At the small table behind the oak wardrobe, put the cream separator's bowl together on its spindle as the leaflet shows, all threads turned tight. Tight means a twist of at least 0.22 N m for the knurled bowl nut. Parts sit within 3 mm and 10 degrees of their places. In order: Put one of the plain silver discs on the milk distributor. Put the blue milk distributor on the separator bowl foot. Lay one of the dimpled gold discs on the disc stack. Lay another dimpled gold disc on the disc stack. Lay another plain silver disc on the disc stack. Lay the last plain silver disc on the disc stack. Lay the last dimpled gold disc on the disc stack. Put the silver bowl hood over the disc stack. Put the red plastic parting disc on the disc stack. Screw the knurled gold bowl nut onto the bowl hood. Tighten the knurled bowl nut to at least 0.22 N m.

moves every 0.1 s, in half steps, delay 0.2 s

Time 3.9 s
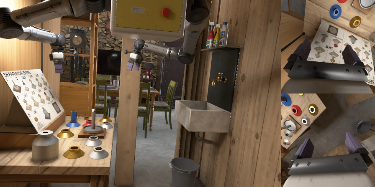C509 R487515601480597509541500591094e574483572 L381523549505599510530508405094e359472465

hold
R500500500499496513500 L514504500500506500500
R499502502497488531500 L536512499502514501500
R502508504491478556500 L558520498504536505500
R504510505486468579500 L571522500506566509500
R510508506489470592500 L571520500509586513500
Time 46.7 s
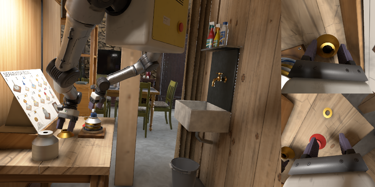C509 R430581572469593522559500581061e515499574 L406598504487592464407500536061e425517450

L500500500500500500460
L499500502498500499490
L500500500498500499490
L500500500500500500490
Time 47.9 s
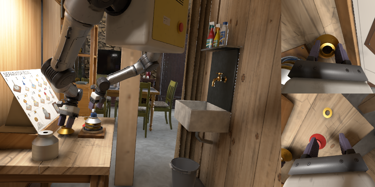C509 R430581572469593522559500581061e515499574 L406588505479593469416499554045e418517444

L508450510498578499500
L510456511498576499500
L513456513500576500500
L515458514500576500500
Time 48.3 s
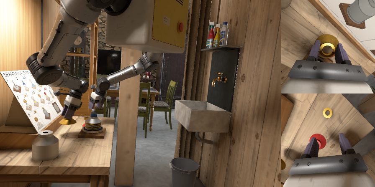C509 R430581572469593522559500581061e515499574 L407578507466592482453500588045e408513438

L519460514500578500500
L523460517500578500500
L527462517500576500500
L532466517498576499500
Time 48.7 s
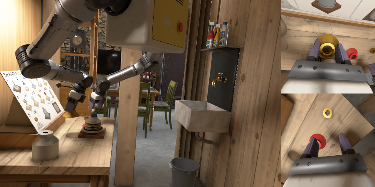C509 R430581572469593522559500581061e515499574 L412568510462592507518500598045e400507434

L536468518499578497500
L538470519501578498500
L540474518500576500500e475458506
L545480519500576500500
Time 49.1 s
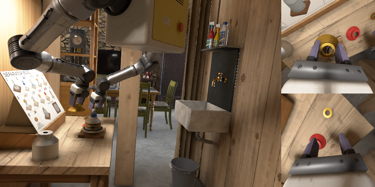C509 R430581572469593522559500581061e515499574 L419562514471593524564500577045e394499433

L549484519500578500500
L554490520500578500500
L557500519500574500500
L557518519501560498500
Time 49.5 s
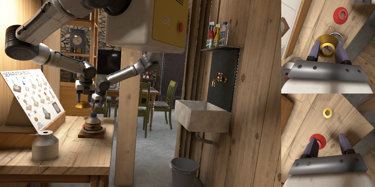C509 R430581572469593522559500581061e515499574 L430558518489592536596500529045e391491437

L553536517501544498500
L534546510498524499500
L514548504
L500534500
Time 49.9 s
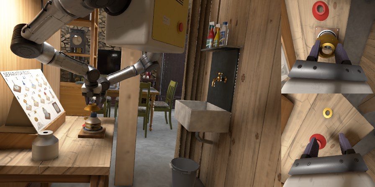C509 R430581572469593522559500581061e515499574 L441566521502593538600500494045e394492442

L501520498
L500508500
hold
hold
